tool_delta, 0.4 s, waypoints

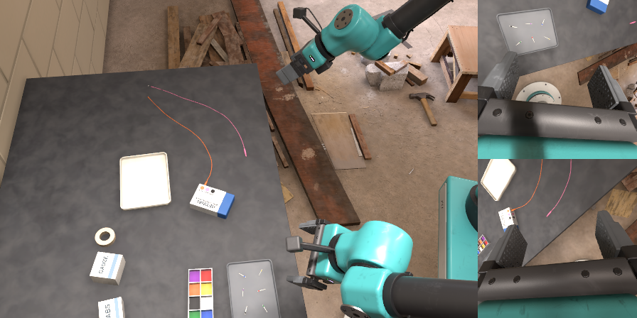R 141 780 869, -66 74 12, 43 25 87, 94. L 134 812 377, -52 78 34, 27 -23 93, 94. Camera 1029, 1 80 60, 100 -1 0

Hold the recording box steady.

R543526532489506562500 L487513531502492504500
